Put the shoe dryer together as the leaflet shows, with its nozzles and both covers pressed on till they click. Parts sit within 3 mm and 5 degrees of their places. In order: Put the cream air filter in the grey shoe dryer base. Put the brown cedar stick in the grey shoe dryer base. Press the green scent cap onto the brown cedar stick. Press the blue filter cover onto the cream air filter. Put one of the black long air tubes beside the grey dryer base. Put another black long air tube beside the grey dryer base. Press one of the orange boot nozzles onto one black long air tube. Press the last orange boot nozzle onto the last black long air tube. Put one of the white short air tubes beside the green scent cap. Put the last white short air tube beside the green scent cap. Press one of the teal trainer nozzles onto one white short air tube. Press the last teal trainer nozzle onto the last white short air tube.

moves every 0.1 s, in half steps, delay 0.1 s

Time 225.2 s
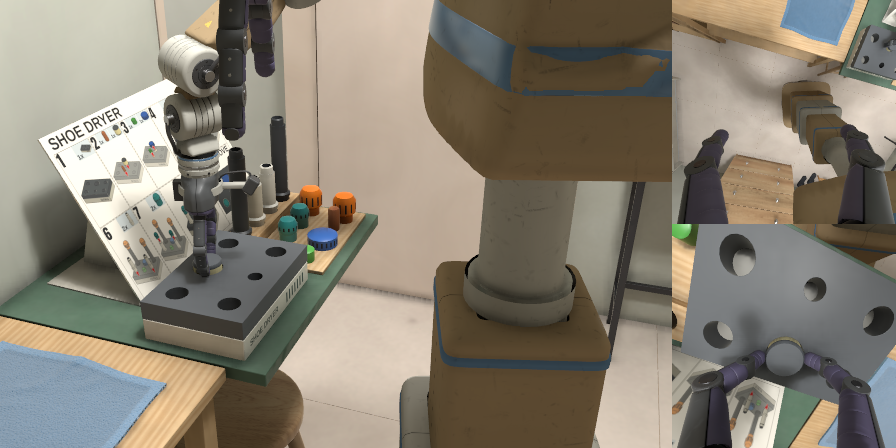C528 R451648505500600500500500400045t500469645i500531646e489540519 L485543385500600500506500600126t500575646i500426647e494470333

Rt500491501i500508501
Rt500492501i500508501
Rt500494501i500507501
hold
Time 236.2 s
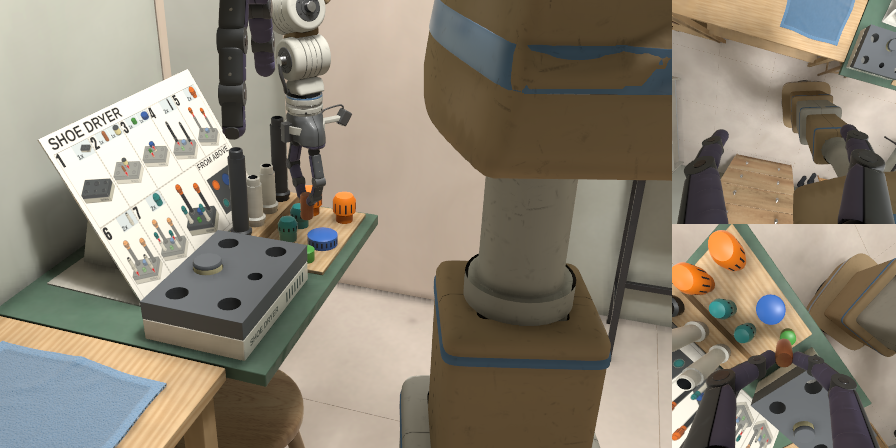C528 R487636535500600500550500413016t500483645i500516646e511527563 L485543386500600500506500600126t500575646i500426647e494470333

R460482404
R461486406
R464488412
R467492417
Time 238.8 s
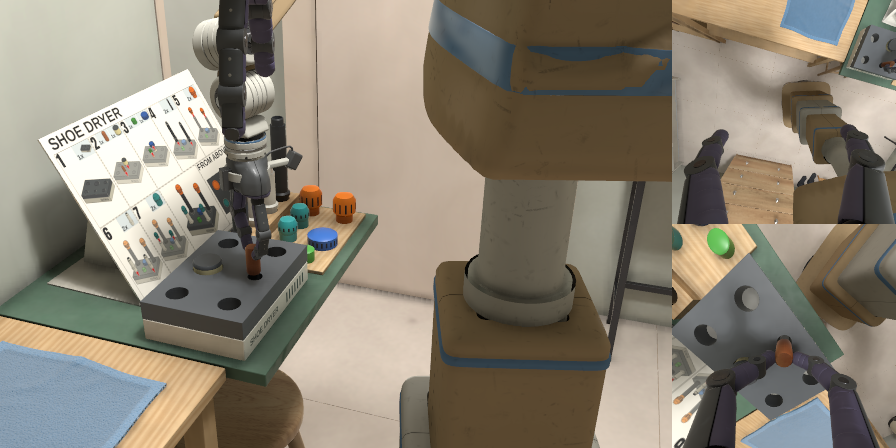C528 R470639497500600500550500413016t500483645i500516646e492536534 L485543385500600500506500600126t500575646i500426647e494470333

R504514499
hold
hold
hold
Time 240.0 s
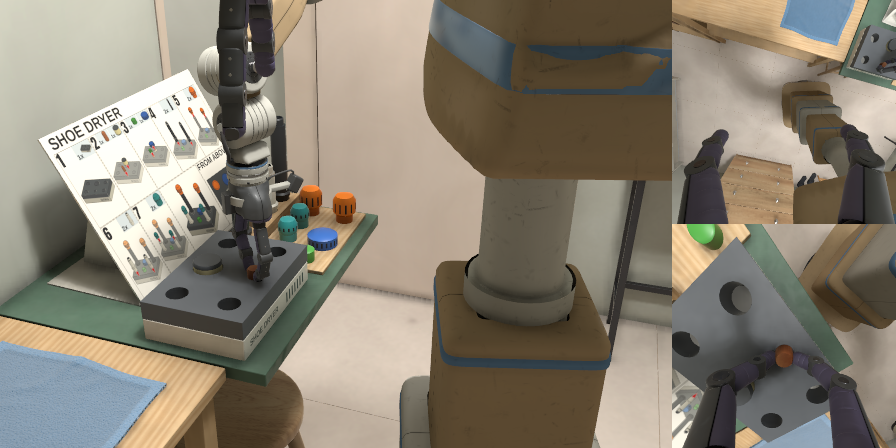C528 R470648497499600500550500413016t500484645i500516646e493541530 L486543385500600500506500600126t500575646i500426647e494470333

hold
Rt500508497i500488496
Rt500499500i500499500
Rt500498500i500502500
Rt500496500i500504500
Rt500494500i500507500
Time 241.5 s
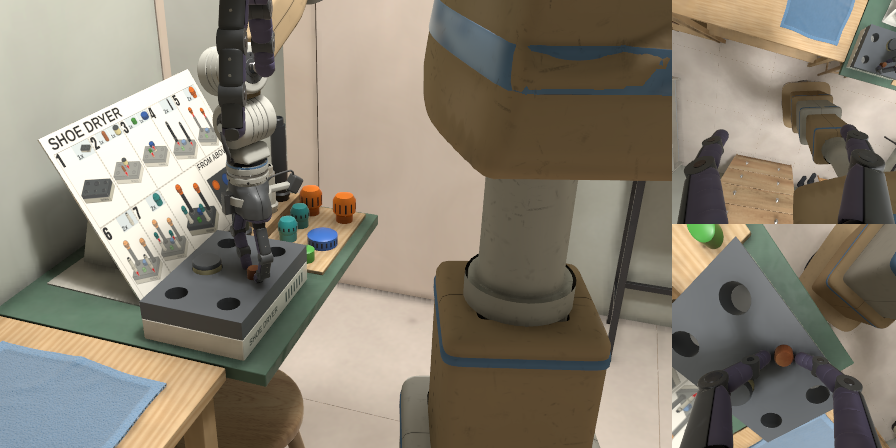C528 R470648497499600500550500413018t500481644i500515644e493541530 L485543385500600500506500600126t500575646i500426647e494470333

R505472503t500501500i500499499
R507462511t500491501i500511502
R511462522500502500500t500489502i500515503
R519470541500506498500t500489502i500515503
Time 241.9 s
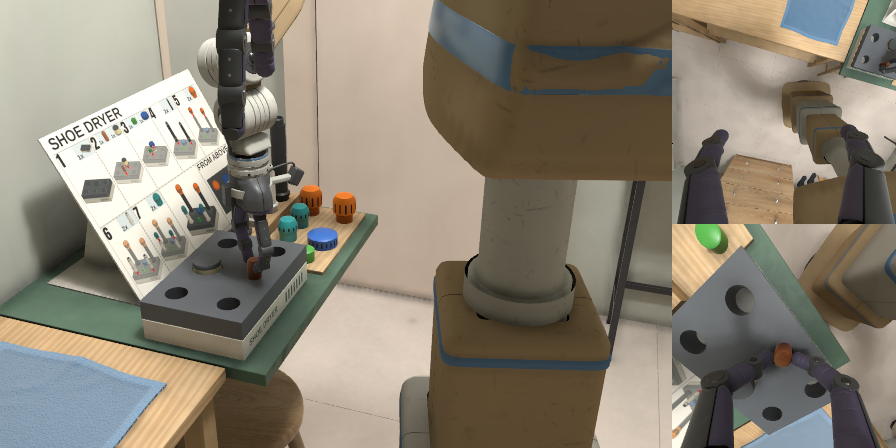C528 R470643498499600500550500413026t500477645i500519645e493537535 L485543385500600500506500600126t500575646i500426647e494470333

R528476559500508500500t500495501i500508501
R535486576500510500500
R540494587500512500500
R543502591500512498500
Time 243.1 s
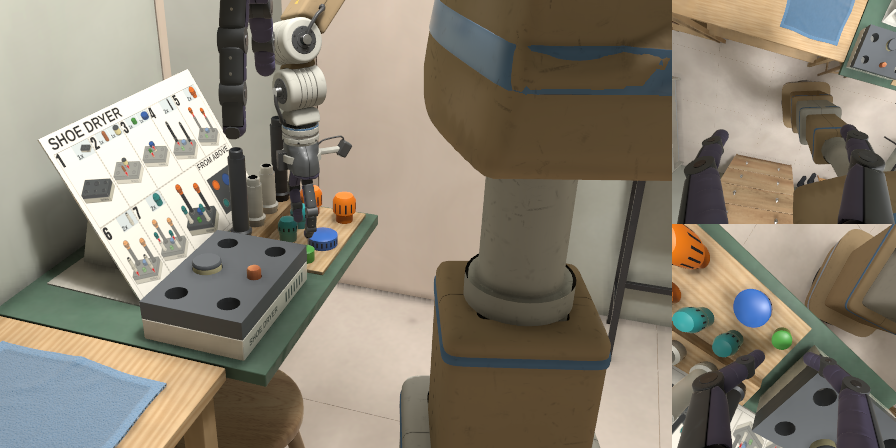C528 R487650537500600500532500405044t500469646i500530646e513536560 L485543386500600500506500600126t500575646i500426647e494470333

R502520500
R502512498
R502508498
R502504498
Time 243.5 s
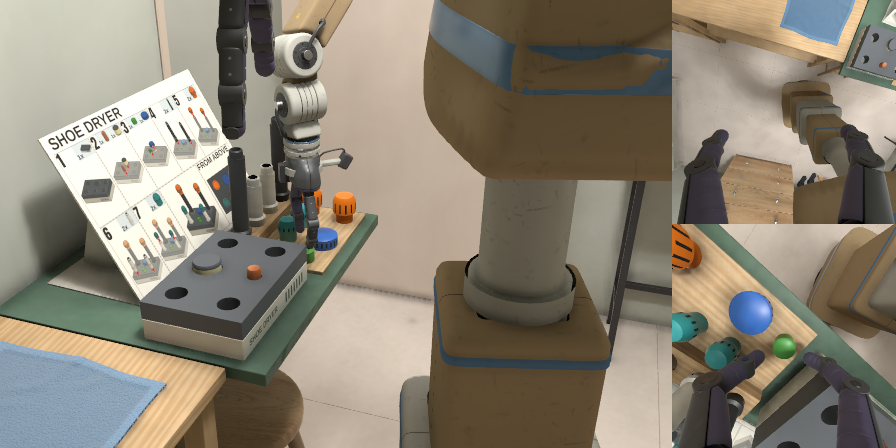C528 R488654537500600500531500405044t500469646i500530646e512539558 L485543386500600500506500600126t500575646i500426647e494470333

R502500500
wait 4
R502498498
hold
hold
R502496498
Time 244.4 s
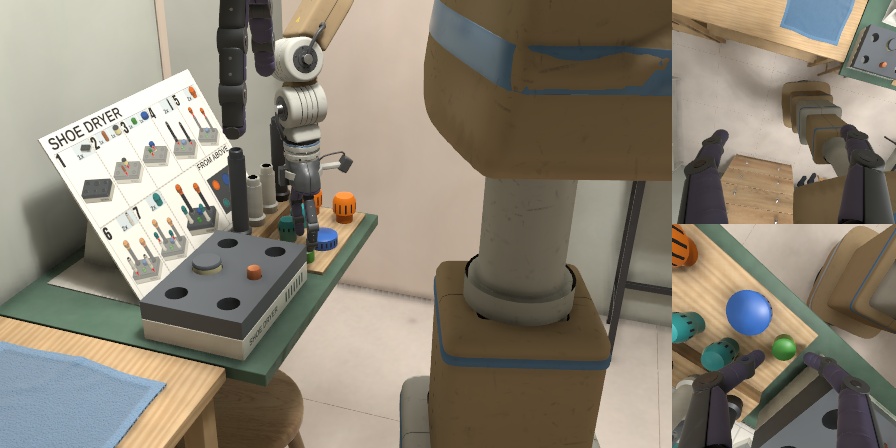C528 R488655537500600500531500405044t500469646i500530646e512540558 L485543386500600500506500600126t500575646i500426647e494470333

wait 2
R502512500
R502526500
R502528500
R502520498
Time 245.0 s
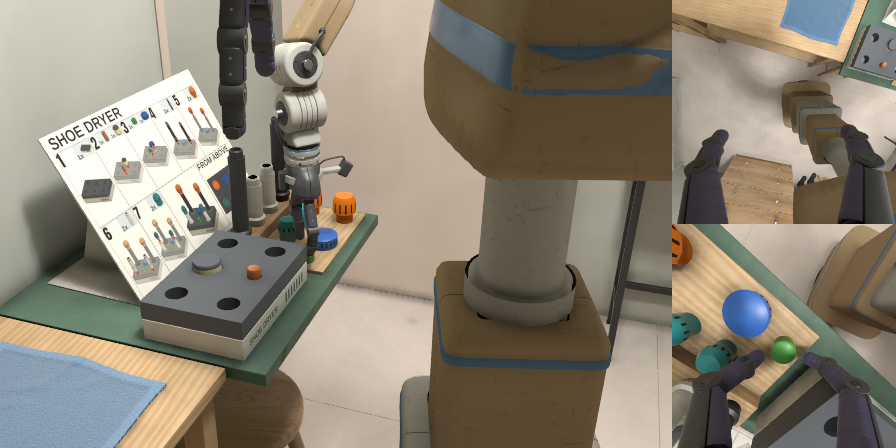C528 R488659537500600500531500405044t500469646i500530646e511543556 L485543386500600500506500600126t500575646i500426647e494470333

R502510500
hold
hold
hold
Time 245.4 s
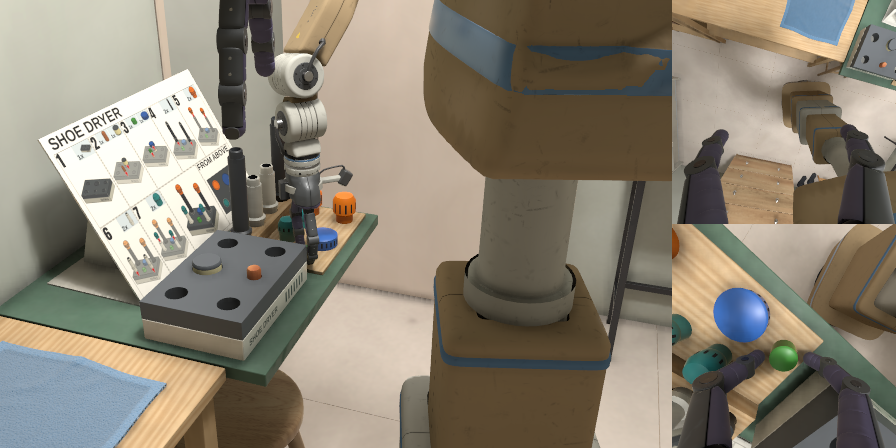C528 R488661537500600500531500405044t500469646i500530646e511544555 L485543386500600500506500600126t500575646i500426647e494470333

Rt500505500i500495500
hold
Rt500505500
Rt500505500i500495500
Rt500505500i500495500
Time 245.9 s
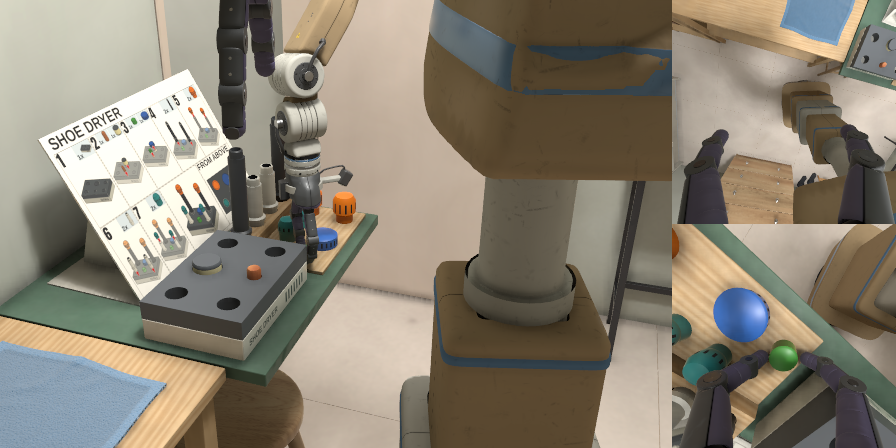C528 R488661537500600500531500405035t500475646i500526646e511544555 L485543386500600500506500600126t500575646i500426647e494470333

Rt500505500
Rt500508498i500488497
Rt500526488i500463481
Rt500540474i500445459
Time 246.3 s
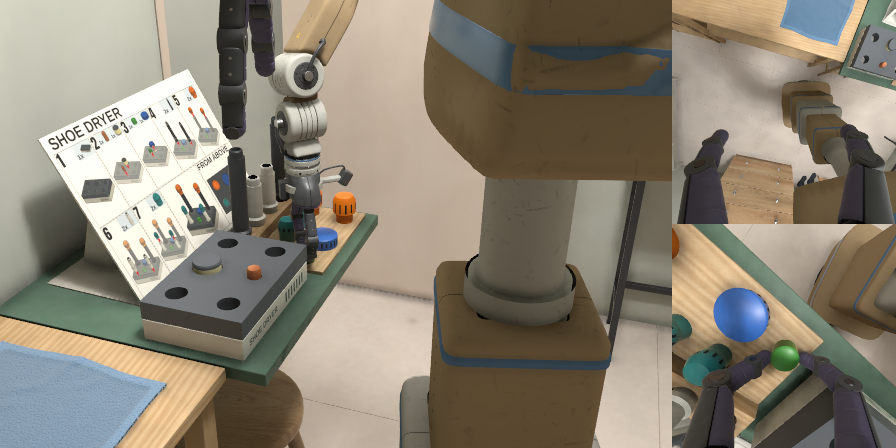C528 R488661537500600500531500405027t500479646i500522646e511544555 L485543386500600500506500600126t500575646i500426647e494470333

Rt500544469i500443451
R502486500i500442451
R502466498t500542471
R499446494500504500500t500541472i500441450
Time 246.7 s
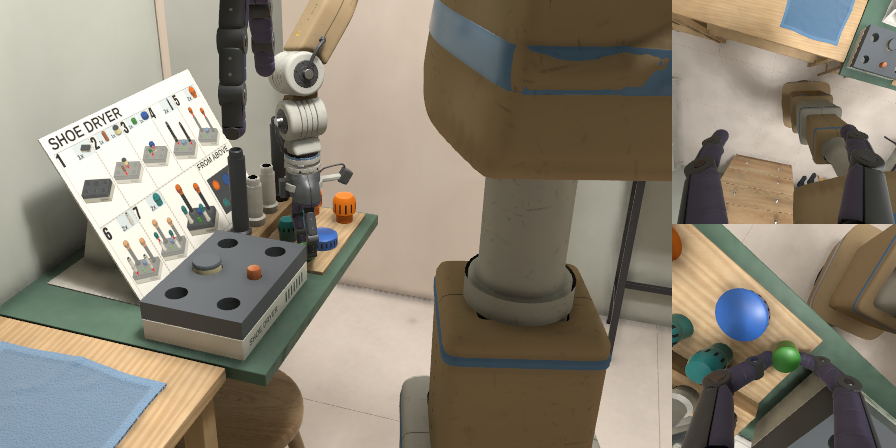C528 R488659537500600500531500405024t500482644i500522646e512542556 L485543386500600500506500600126t500575646i500426647e494470333

R497432486500506500500
R492428473500508500500e491460514
R483432459500510500500e480466500
R477438444500510500500e470476486
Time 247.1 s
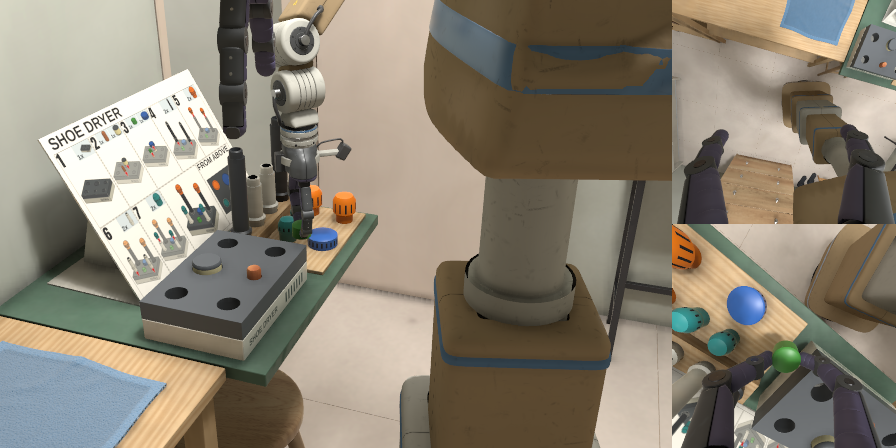C528 R485645532499600500525500403024t500482644i500522646e511534560 L486543386500600500506500600126t500575646i500426647e494470333

R470446429500512500500e461486470
R466454420500514498500e451492456
R464464414500516498500
R465476418500514500500
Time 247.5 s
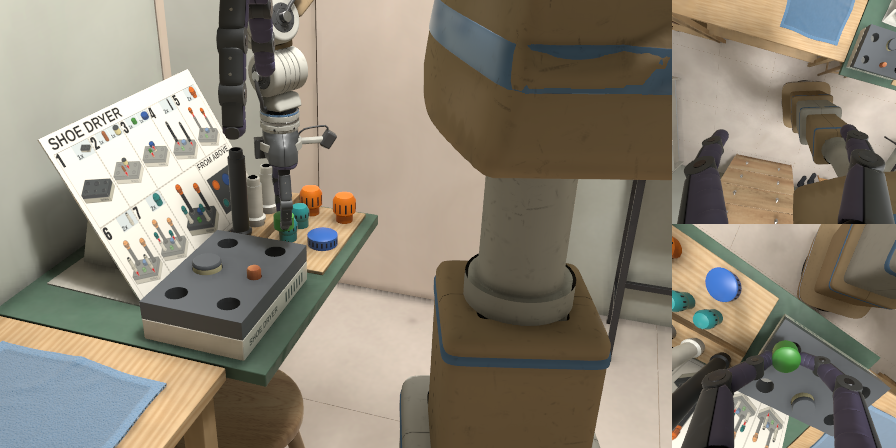C528 R478635516500600500516500401024t500482644i500522646e502532552 L485543386500600500506500600126t500575646i500426647e494470333

R469484423500512500500
R473492432500508500500
R477500442500506500500
R484510456500504500500
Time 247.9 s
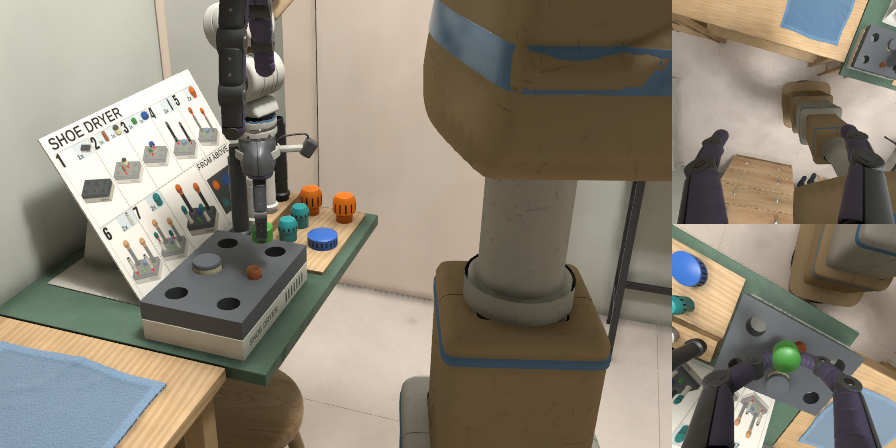C528 R472634502500600500509500400024t500482644i500522646e494534540 L485543386500600500506500600126t500575646i500426647e494470333

R489516470
R494520483500502500500
R499518494
R502514500
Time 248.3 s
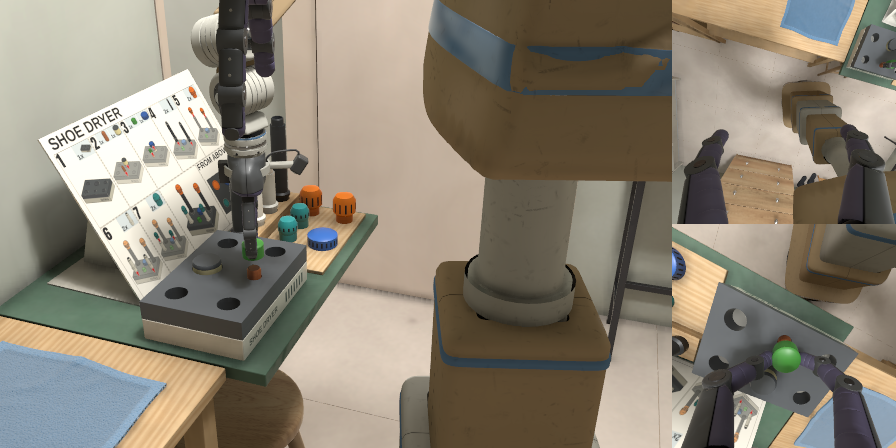C528 R470638497500600500508500400024t500482644i500522646e493537535 L485543385500600500506500600126t500575646i500426647e494470333

R502510502
hold
R502500500
hold
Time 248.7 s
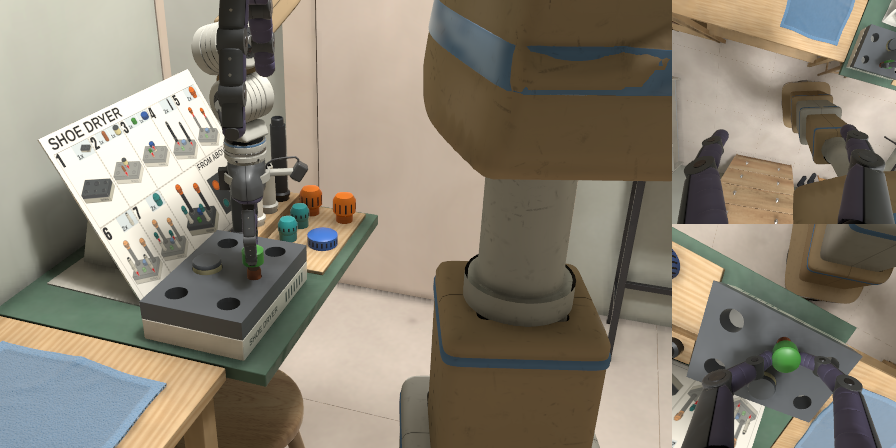C528 R470640497500600500508500400024t500482644i500522646e493538534 L485543385500600500506500600126t500575646i500426647e494470333

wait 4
R503498503
hold
hold
hold
R502504502
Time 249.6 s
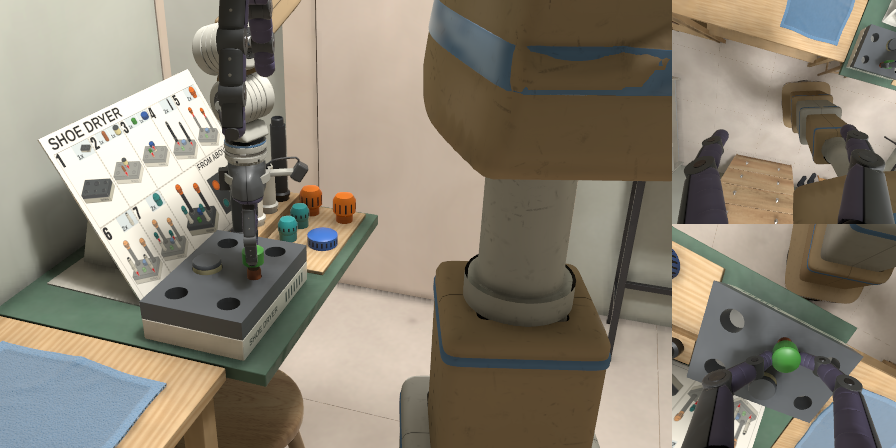C528 R470640498500600500508500400024t500482644i500522646e493538534 L485543386500600500506500600126t500575646i500426647e494470333

R502512502
R502516502
R502516502
hold
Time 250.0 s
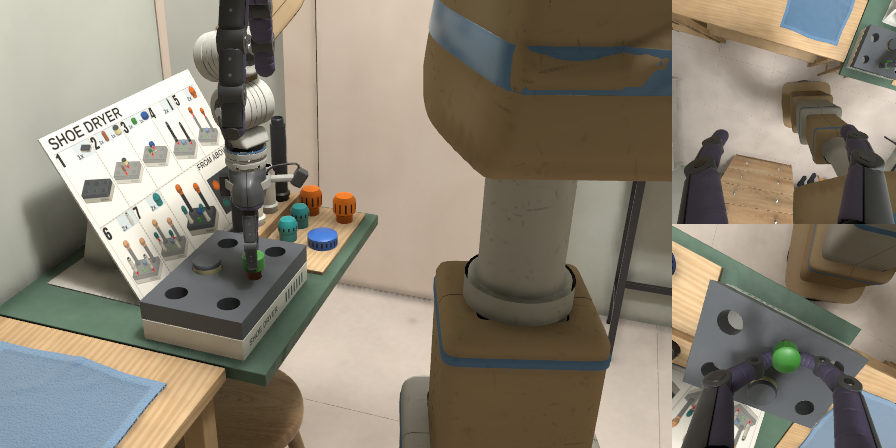C528 R470643498500600500508500400024t500482644i500522646e494540533 L485543385500600500506500600126t500575646i500426647e494470333

hold
hold
R502508500
R500518500
R502520500t500541473i500441449
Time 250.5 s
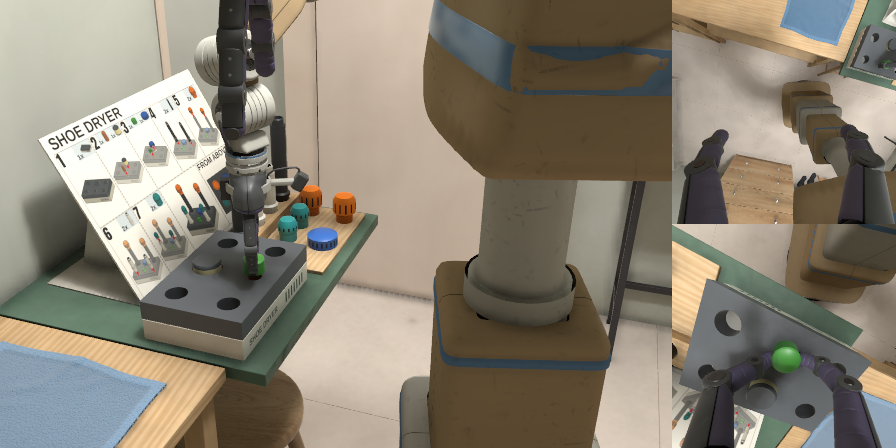C528 R470645498500600500508500400024t500482644i500522646e494542532 L485543386500600500506500600126t500575646i500426647e494470333

R502518502
R502524502
R504530501t500542471i500442453
R502528502
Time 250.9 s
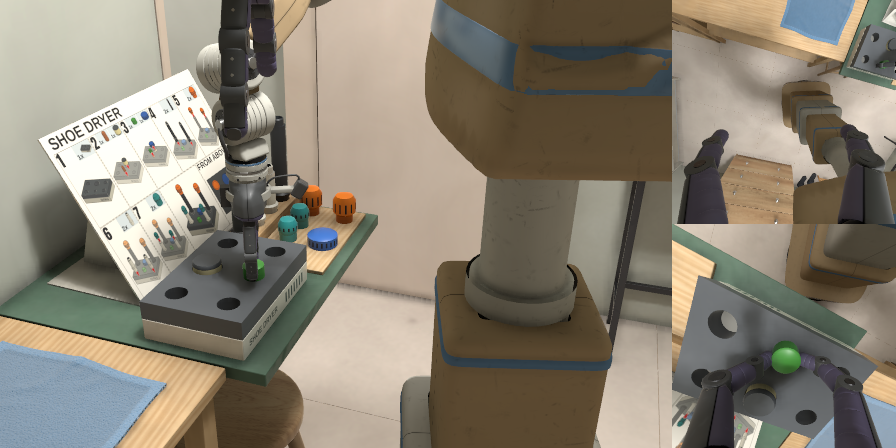C528 R469647498500600500508500400024t500481644i500522644e494543531 L486543385500600500506500600126t500575646i500426647e494470333

R503520503
R505506503i500443456
R505494503
R505494503
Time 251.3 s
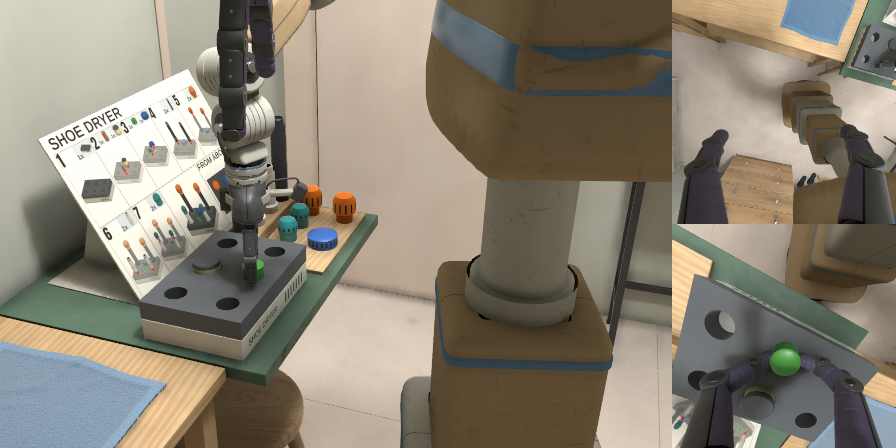C528 R469648498500600500508500400024t500481644i500521644e494543531 L485543385500600500506500600126t500575646i500426647e494470333

R504494501
R504494501500502502500t500542472i500443454
Re495494497
hold
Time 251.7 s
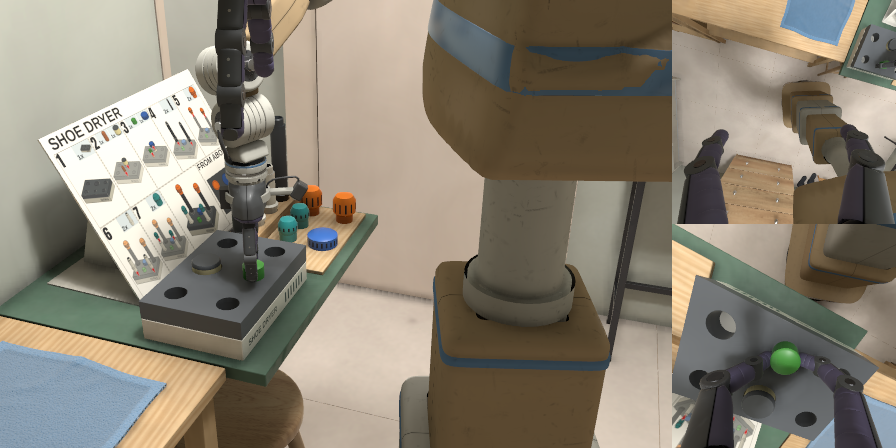C528 R469647498500600500507500400024t500481644i500522644e494542532 L485543385500600500506500600126t500575646i500426647e494470333

hold
hold
R504494501
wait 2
Rt500524489i500464483
Rt500501500i500499501
Rt500498500i500502500
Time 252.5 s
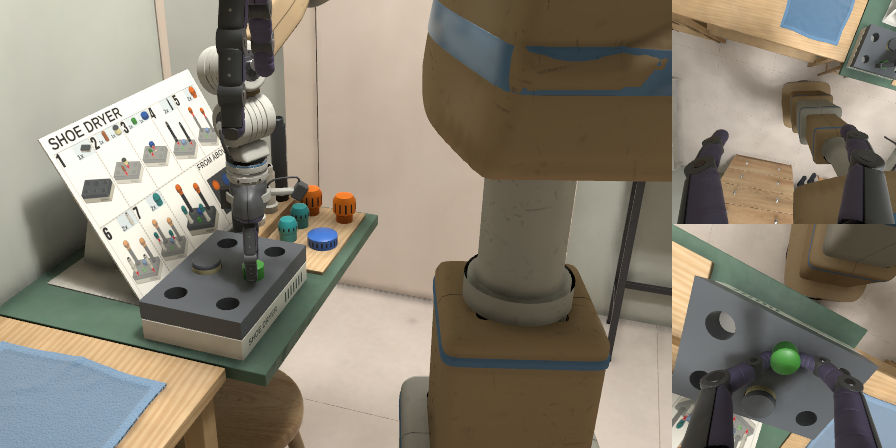C528 R469647498499600500507500400025t500480644i500522645e494542532 L485543385500600500506500600126t500575646i500426647e494470333

Rt500496500i500503500
Ri500503499
hold
Ri500501500
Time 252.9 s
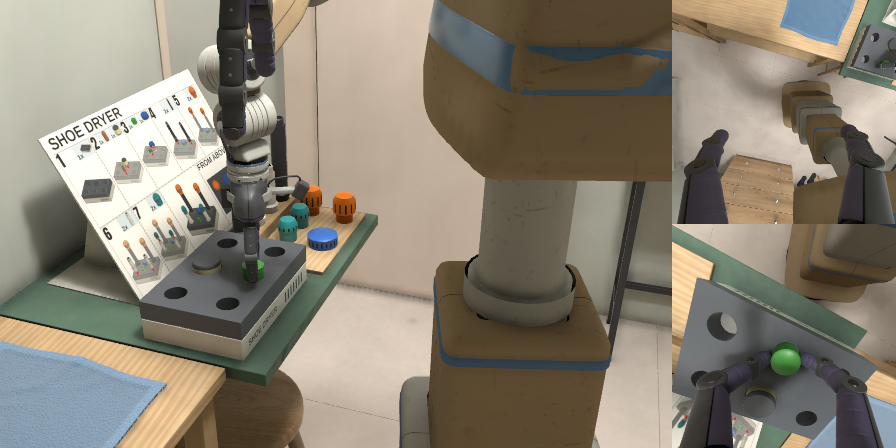C528 R470647498500600500507500400034t500476644i500526645e494542532 L485543386500600500506500600126t500575646i500426647e494470333

Rt500497500i500501500
Rt500496501i500502501
Rt500495501i500503501
hold
Rt500498501i500502501
Rt500499501
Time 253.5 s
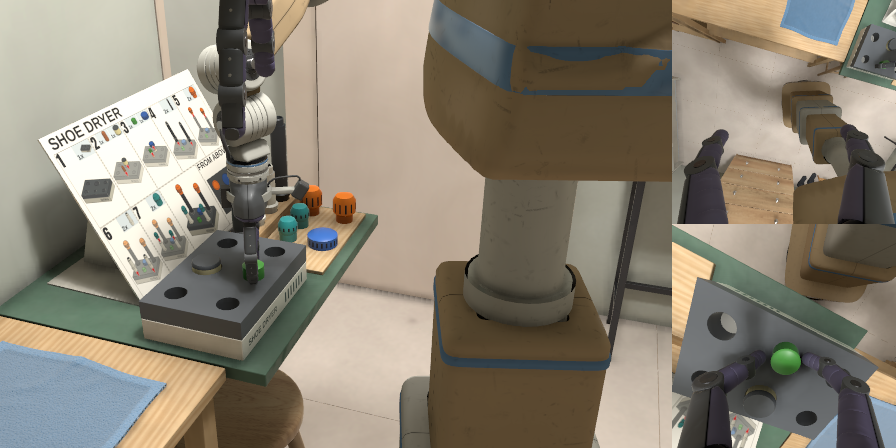C528 R470647498500600500507500400042t500470645i500529646e494542532 L485543385500600500506500600126t500575646i500426647e494470333

R502486502t500488501i500512501
R502468502
R504460507i500509500
R510464518
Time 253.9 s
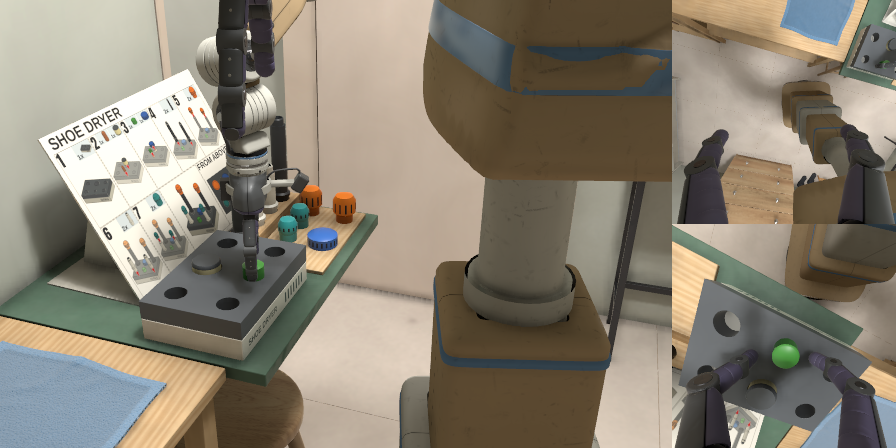C528 R470642498499600500507500400064t500459647i500540647e494539534 L485543385500600500506500600126t500575646i500426647e494470333

R518472533
R525482550
R536492570
R541500585
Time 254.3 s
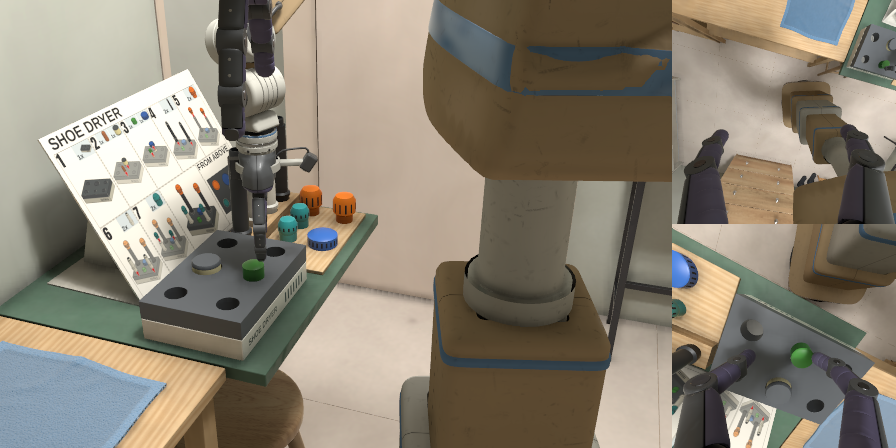C528 R474639508499600500507500400066t500459646i500541647e498536545 L485543385500600500506500600126t500575646i500426647e494470333

R547508594
R548512596e551486564
R547514594
R546516594
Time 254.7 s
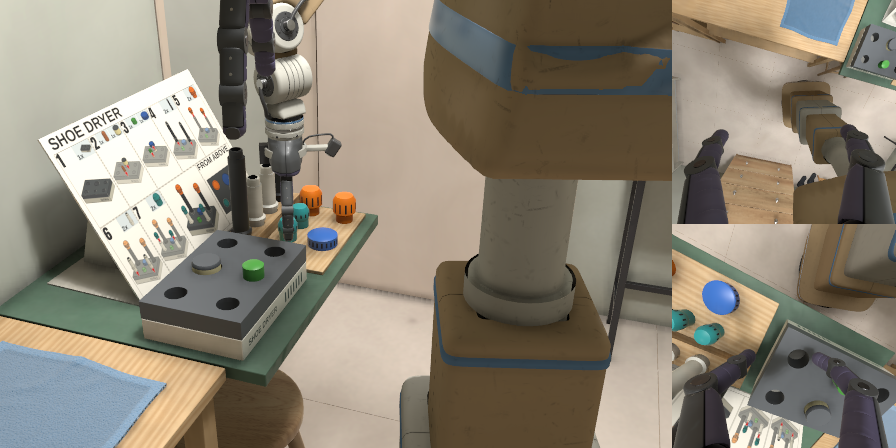C528 R484641528500600500507500400066t500459646i500541647e509533559 L485543386500600500506500600126t500575646i500426647e494470333

R544520589
R540522579
R534522568
R529524555
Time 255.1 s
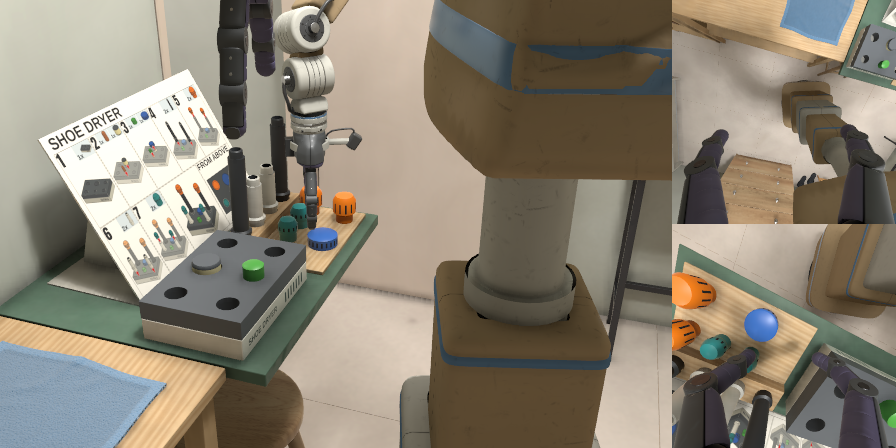C528 R492646545500600500507500400066t500459646i500541647e519533567 L486543386500600500506500600126t500575646i500426647e494470333

R521526540
R514526526
R509524512
R503520503
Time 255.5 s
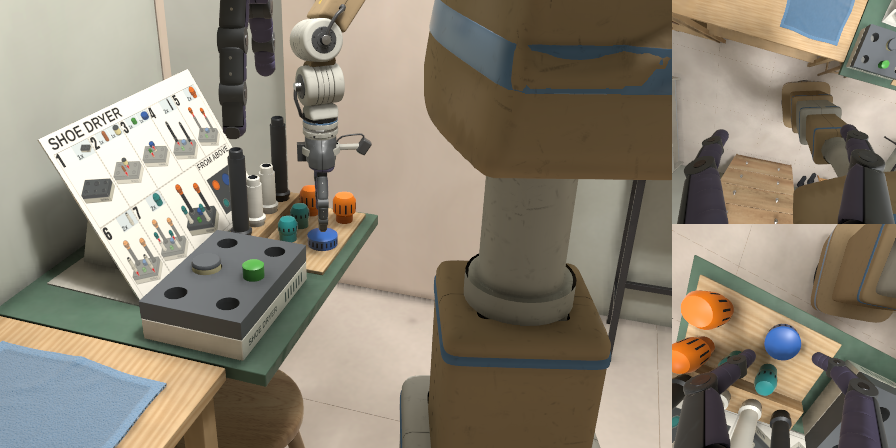C528 R495652552500600500507500400066t500459646i500541647e522535567 L485543386500600500506500600126t500575646i500426647e494470333

R502516500
R502510498
R503504497
hold
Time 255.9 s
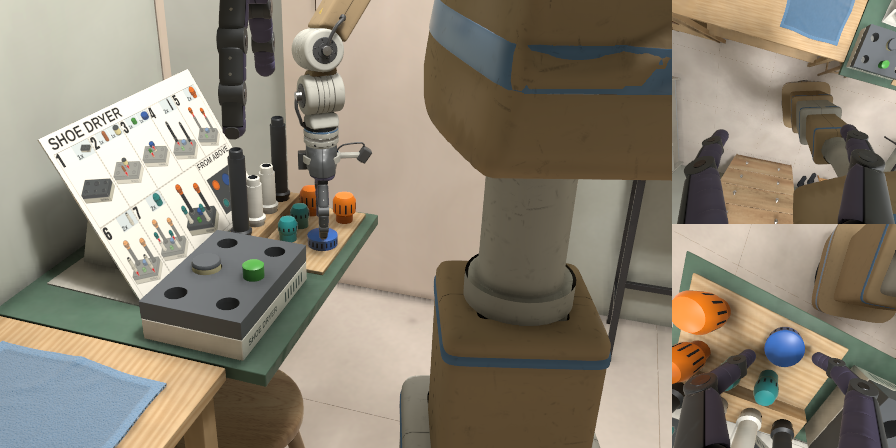C528 R495655552500600500507500400066t500459646i500541647e521538566 L485543386500600500506500600126t500575646i500426647e494470333

R502498498
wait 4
R502496498
hold
R500496498
hold
R502496498
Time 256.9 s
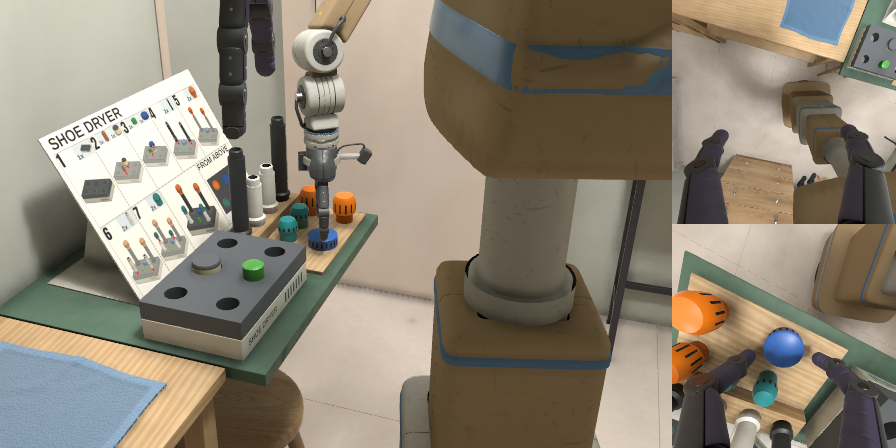C528 R495655552500600500507500400066t500459646i500541647e521538566 L485543386500600500506500600126t500575646i500426647e494470333

R503498497
R503512497
R502526498
R502526500
